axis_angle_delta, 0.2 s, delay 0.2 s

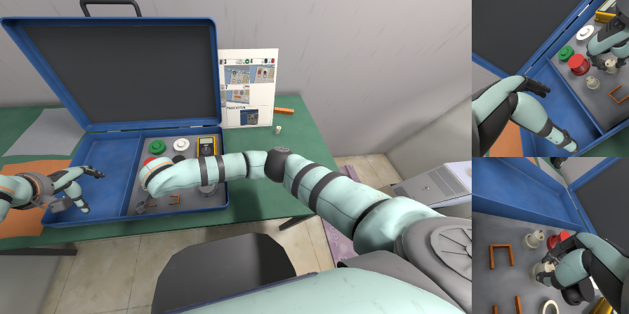R 400 173 822, 1 0 -100, 83 56 1, 14, tips 12 25 105, 18 51 105, 4 52 105. L 360 309 919, -10 0 -99, -99 1 10, 81, tips 13 10 103, 18 -89 104, 3 -89 105. Base. Head -12 49. Camera 149 -13 1325, 52 -13 -84, -20 -98 3

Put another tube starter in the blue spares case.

right position: 0.0 -0.1 -0.3; gripper: 0.0; thumb: 0.0 0.4 -0.1; index: -0.1 -0.3 -0.1; middle: 0.0 -0.1 -0.1
left position: 0.0 0.0 0.0; rotation: 0.87 0.48 -0.06 0.1
base: 0.0 0.0 0.0
